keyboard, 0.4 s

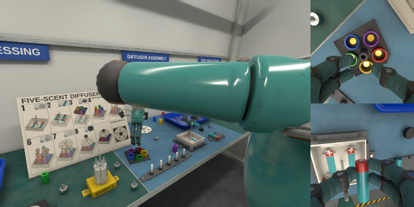R 214 327 779, 26 96 9, 74 -26 62, 12, tips 0 -15 144, 12 14 146, -12 14 146. L -62 355 611, 0 100 -5, 11 5 99, 24, tips 0 21 145, 12 -20 147, -12 -20 147. Base. Camera 436, 1 28 96, 100 -5 0

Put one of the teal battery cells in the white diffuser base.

R> a3 f39 s1 x12
